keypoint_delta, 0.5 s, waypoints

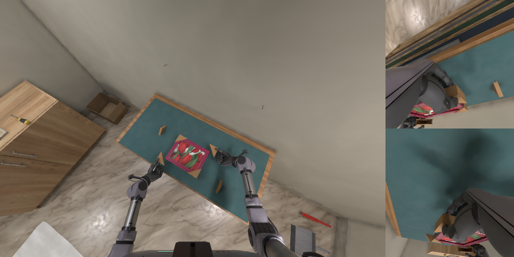R 159 871 206, -77 5 63, -12 97 -21, 10, tips 14 28 123, 22 61 125, 5 45 63, -12 43 56, -28 40 51. L -225 876 137, 38 3 93, -21 -97 12, 10, tips 15 -27 124, 22 -60 125, 5 -45 62, -12 -43 56, -28 -40 51. Base. Head 0 67. Camera 956, 0 92 39, 100 0 0

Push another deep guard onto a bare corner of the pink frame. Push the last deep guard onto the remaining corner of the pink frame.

R496520498498510499501491503t503512497i499487496m500499500r500500500l500499501 L504515501501510499497490501t503487497i499512495m500500500r500500500l500500500 B500500500
